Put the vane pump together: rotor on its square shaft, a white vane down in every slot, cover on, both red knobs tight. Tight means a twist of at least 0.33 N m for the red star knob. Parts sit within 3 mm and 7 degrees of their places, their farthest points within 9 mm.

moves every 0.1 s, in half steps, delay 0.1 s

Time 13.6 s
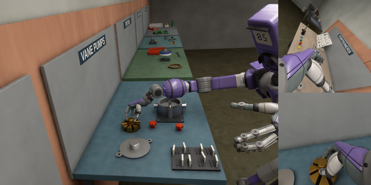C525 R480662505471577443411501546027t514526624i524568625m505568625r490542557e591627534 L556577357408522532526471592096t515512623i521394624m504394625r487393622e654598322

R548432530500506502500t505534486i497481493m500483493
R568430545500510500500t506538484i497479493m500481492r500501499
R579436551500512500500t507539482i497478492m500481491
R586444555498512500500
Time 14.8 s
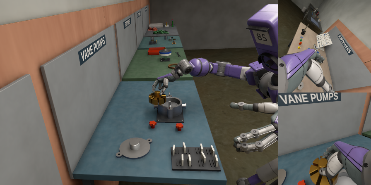C525 R525633535457576451425500566026t514526624i523568625m505567625r490543556e635614570 L556577357408522532526471592096t515512623i521394624m504394625r487393622e654598322

R581492552500512500500
R562522541500510500500
R539540525500506500500
R518540511500504498500
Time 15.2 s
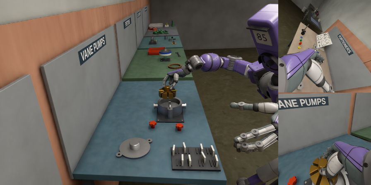C525 R540634544453576455430500572026t514526624i523568625m505567624r490543556e651609573 L556577357408522532526471592096t515512623i521394624m504394625r487393622e654598322

R508524503
R502510500
hold
hold
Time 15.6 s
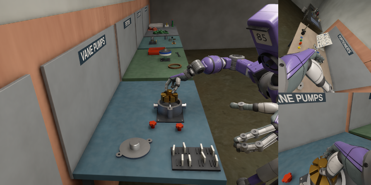C525 R541639545453577456431500573026t514526624i523568625m505567624r490543556e652609573 L556577357408522532526471592096t515512623i521394624m504394625r487393622e654598322

hold
R502500500
R504504499500502500500
R504510499
R504514499500504500500
